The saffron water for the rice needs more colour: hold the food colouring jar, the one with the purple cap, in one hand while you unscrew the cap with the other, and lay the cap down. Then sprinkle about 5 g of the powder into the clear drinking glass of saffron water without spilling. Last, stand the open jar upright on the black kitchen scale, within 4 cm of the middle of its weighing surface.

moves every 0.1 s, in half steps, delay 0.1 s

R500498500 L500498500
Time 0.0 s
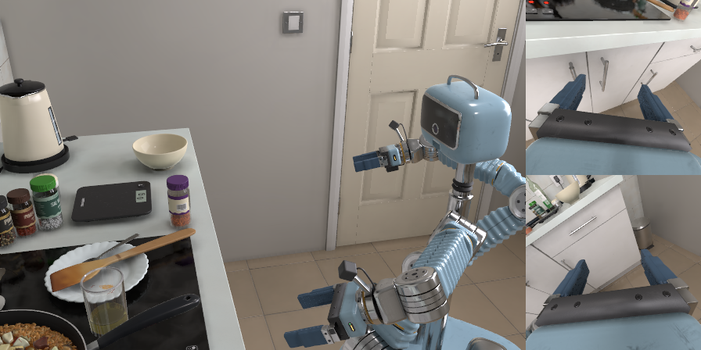C525 R570665615404529506514525596094e677664552 L514660436415545525528500596094e604650489

R500494500 L500494500
R500480500e500482500 L500482500e500482500
R498464500e500464500 L498464500e500464500
R498448500e500450500 L498448500e500450500
R500440500e498448500 L500438500e498450500
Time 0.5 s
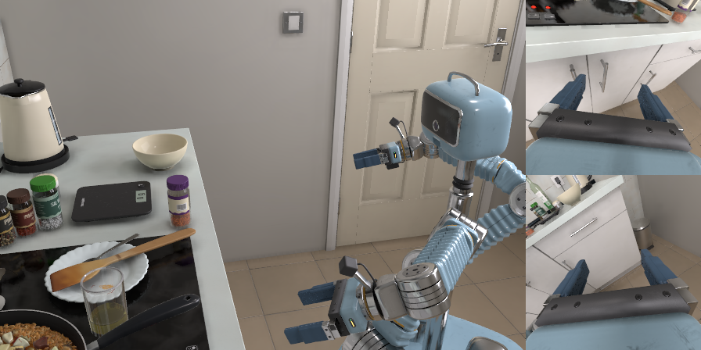C525 R570662615404529506514525596094e677661552 L514657436415545525528500596094e604647488

R500438500e496448499 L500440500e498450500
R500446500e498452500 L500448500e498452500
R498452500e500454500 L498452500e500454500
R500454500e502456500 L498452500e500454500
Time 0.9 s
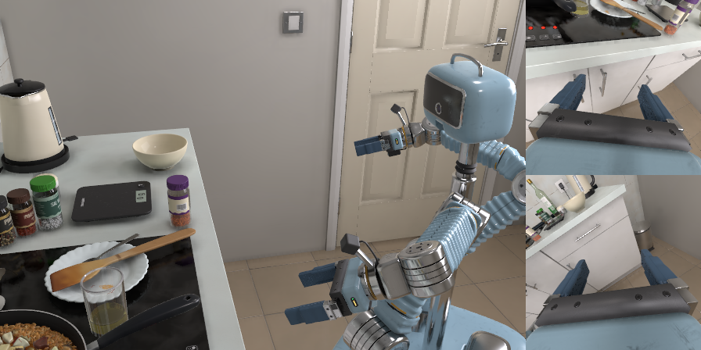C525 R570652615404529506514525596094e676651552 L515647436415545525528500596094e603638488

R500456500e502454500 L498456500e502454500
R500466500e504458501 L500466500e504456501
R498482500
hold
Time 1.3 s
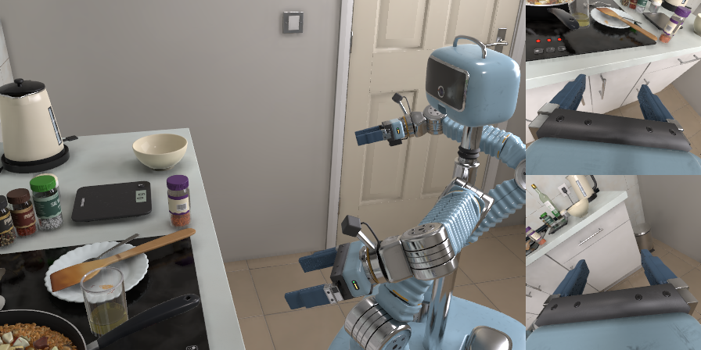C525 R570643615404529506514525596094e676643552 L514638436415545525528500596094e604629488

hold
hold
hold
hold
Le508502494
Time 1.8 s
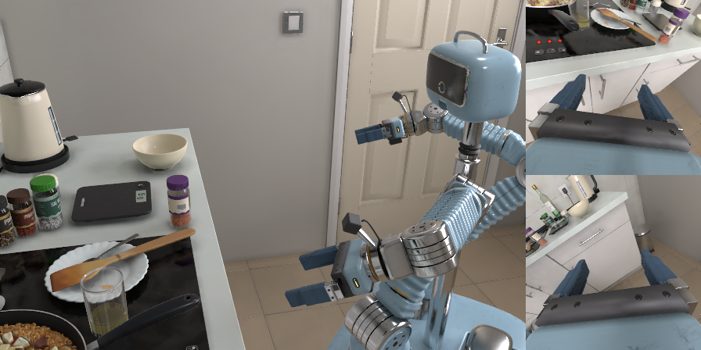C525 R570643615404529506514525596094e677642552 L514637436415545525528500596094e604628489

Le520508484
Le530514476
R497496495500498498478 L497498505e529516480
R491496484505496497500 L488496518e519512496
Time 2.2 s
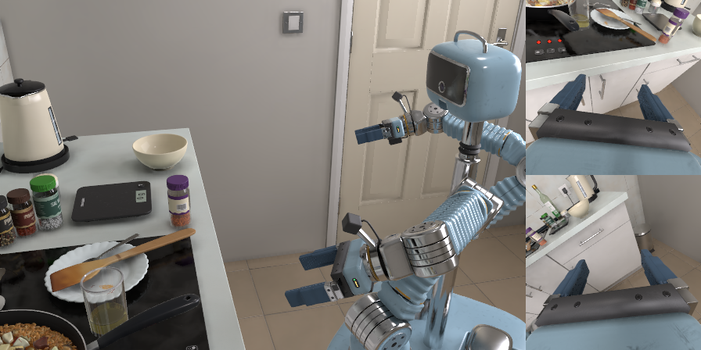C525 R570643615404529506514525596094e677641552 L514637436415545525529500596094e607629486

R482492463510490492500 L477496538502498502500e511506517
R468488435516482485500 L461492563503498507500e516510528
R457484412521474478500 L447492586502498509500e533522516
R448484398524470475500 L438490601502498509500e540526505
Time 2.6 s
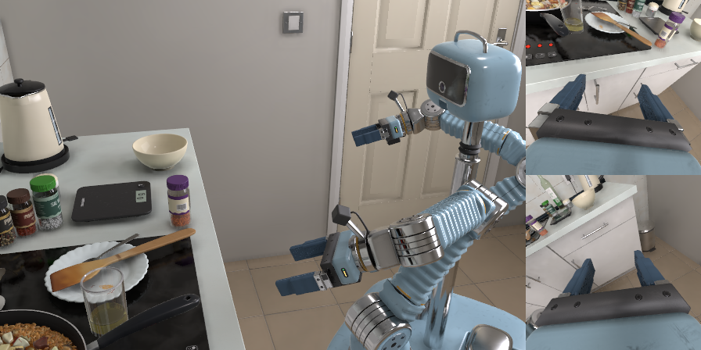C525 R566641606406535501507517598072e676641551 L509637445413543525528500596094e610631488

R447482393526468475500 L438490607502498509500e528520511
R447482391526466475500 L436488608502496509500e519514508
R447482391526466475500 L436488610502496511500e510510510
R447480389526466475500 L436488610504498511500
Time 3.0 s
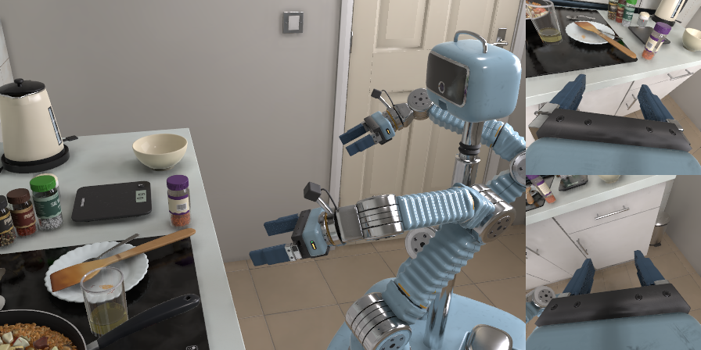C525 R556639586415551490488500599072e670636553 L497635465411538523525500597094e615635490

R447480391526466475500 L436490608504498511500e493496515
R449480392526466475500 L436490606504498511500e489490504
R449482394526468475500 L438488607504498511500e483488502
R449482394526468475500 L439488603504498509500e475484502
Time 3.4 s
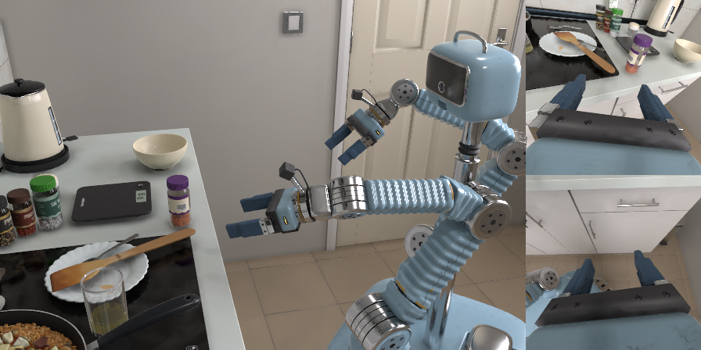C525 R546636566428567483466486593072e661629557 L485634485408532522523500597094e614634492

R450482396524468475500 L446490592502498509500e471484502
R455480403521470478500e401466520 L460492569e478486497
R460480415519472482500e405474493 L476494544501500504500e485490493
R470484434516478485500e424484474 L489494520
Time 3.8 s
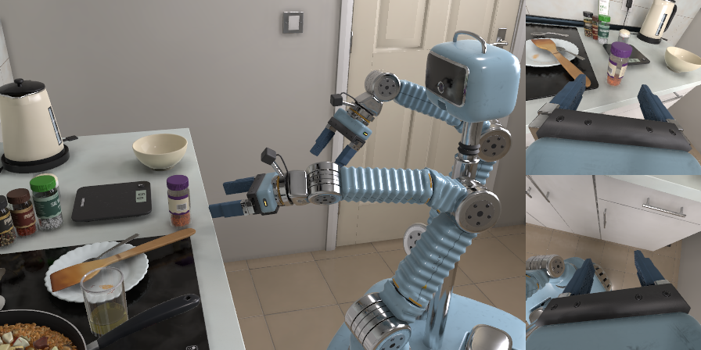C525 R537633547443581483446479581072e643622563 L476633501406527521522500598094e610632493

R479490456510486490500e446492477 L496496507502500502500
R491494477
L502496500
hold
